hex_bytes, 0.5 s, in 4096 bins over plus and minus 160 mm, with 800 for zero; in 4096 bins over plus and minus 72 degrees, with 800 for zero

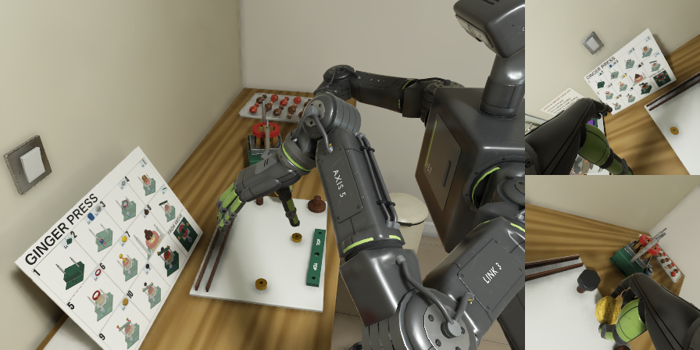R 55 665 974, -1 100 -1, -34 0 94, 31, tips 15 15 124, 15 77 125, 6 44 65, -10 41 58, -22 41 53. L -8 429 534, 0 100 0, 99 0 -10, 96, tips 15 12 123, 21 -106 124, 4 -106 125, -13 -107 122, -28 -104 102. Base. Camera 736, -1 54 84, 100 1 0

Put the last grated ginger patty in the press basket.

58ECEC4C8800800800D6580080080080080080080080080080080080080080080080B8057FC800800800000800800800800800800800800800800800800800800800800800800
